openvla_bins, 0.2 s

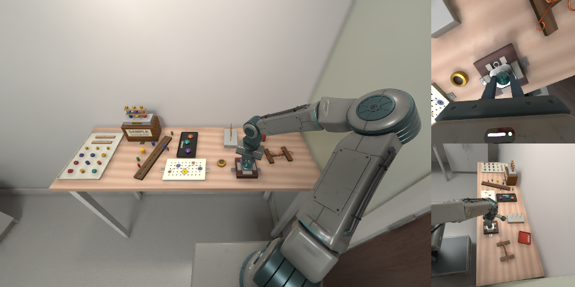R 147 94 808, 0 69 72, 93 27 -25, 29. Head 0 46. Camera 696, 0 -70 -72

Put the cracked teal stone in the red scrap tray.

134 111 129 128 141 141 57 128 128
